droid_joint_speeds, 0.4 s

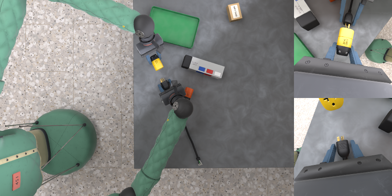R joints 66 6 -60 72 -92 80 -50, 846 247 880, -19 61 -77, 96 29 0, 47. L joints 95 64 -96 99 -68 64 -44, 814 367 948, 15 -49 -86, -95 -30 0, 39. Torso joints 590. Camera 736 161 2030, 1 3 -100, 98 -19 0

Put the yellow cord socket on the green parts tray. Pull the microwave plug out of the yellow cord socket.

[0.10, 0.01, -0.02, 0.04, -0.06, 0.14, 0.09, 0.36, -0.01, 0.05, 0.02, -0.23, -0.06, -0.02, 0.13, 0.73, 0.000]
